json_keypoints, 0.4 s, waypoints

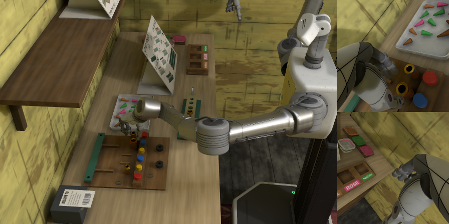R 347 -610 332, 0 0 -100, 42 -91 0, 104, tips 9 -10 133, 25 112 135, 7 113 135, -11 113 131. L 757 136 87, 0 0 -100, -86 51 0, 45, tips 14 -20 134, 26 -81 136, 6 -81 135, -11 -43 71. Base. Camera 447 1370 1189, 10 -78 -61, -99 -12 0
{"right": {"points": [347.1, -609.6, 451.5, 321.2, -553.5, 331.5, 373.4, -665.6, 331.5], "thumb": [8.8, -9.9, 133.1], "index": [24.9, 112.2, 134.9], "middle": [6.5, 112.7, 135.3], "ring": [-11.4, 113.1, 131.3]}, "left": {"points": [757.7, 136.8, 207.3, 729.5, 152.8, 87.3, 785.4, 119.9, 87.3], "thumb": [13.6, -20.0, 134.0], "index": [26.1, -80.9, 135.7], "middle": [6.5, -81.1, 135.2], "ring": [-10.5, -43.2, 70.8]}, "base": [0.0, 0.0, 0.000]}

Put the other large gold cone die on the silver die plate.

{"right": {"points": [346.6, -609.7, 451.6, 320.8, -553.6, 331.5, 372.9, -665.8, 331.6]}, "left": {"points": [756.8, 136.5, 202.7, 729.5, 152.6, 82.6, 784.8, 120.1, 82.8], "thumb": [13.8, -21.0, 134.1], "index": [26.1, -79.4, 135.7], "middle": [6.4, -80.7, 135.2], "ring": [-10.5, -43.4, 70.7]}, "base": [0.1, -0.2, -0.001]}
